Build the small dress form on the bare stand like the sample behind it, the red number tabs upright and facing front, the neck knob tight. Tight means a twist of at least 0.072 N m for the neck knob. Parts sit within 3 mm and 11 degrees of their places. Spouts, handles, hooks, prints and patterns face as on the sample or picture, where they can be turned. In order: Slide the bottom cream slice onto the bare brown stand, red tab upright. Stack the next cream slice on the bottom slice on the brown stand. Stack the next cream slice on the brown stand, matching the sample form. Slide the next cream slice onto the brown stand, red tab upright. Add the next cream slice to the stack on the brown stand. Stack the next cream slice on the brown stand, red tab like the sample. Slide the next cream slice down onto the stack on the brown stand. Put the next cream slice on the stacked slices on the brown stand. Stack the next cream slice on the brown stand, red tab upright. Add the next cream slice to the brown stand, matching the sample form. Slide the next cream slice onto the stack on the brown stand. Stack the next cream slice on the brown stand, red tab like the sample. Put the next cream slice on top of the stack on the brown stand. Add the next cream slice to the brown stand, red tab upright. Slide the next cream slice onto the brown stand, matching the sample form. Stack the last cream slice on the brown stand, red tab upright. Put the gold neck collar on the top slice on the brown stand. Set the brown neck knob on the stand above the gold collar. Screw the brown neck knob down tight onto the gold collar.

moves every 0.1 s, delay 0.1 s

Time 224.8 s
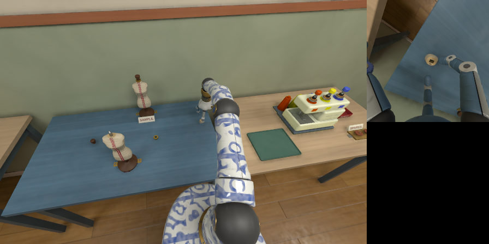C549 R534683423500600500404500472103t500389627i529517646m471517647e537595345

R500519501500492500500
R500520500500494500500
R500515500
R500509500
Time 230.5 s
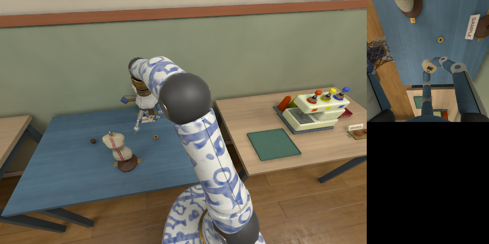C549 R459627368499600500546500589086t500389627i519508648m481507647e498542300

R479485485500518500500
R479486485500519500500
R479486484499519501500
R478487485500518501500
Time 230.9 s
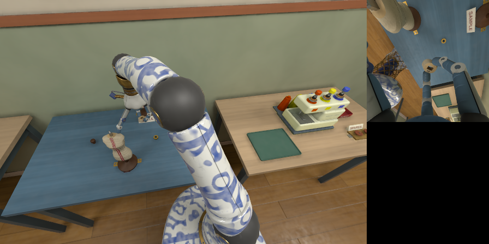C549 R449621361499600501569500572086t500389627i519508648m481507647e495542295

R478488485500518500500
R477489484500519500500
R478490484500519500500
R478491484500518500500
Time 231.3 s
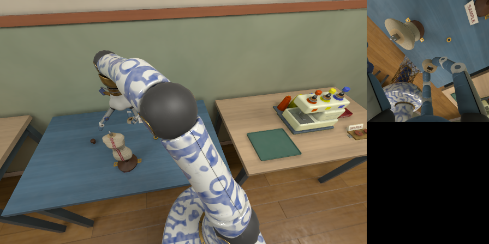C549 R439616355499600501587500550086t500389627i519508648m481507647e491542292

R477493483500518500500
R476495483500519500500
R477497483500518500500
R478500484500512500500
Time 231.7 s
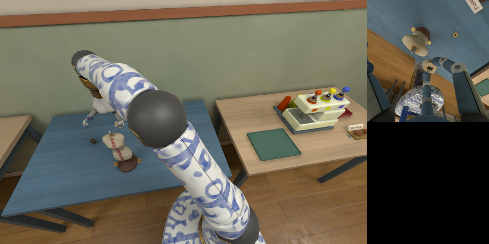C549 R429613347500600501597500524086t500389627i519508648m481507647e486545289

R481501486500506501500
R489502492
hold
hold
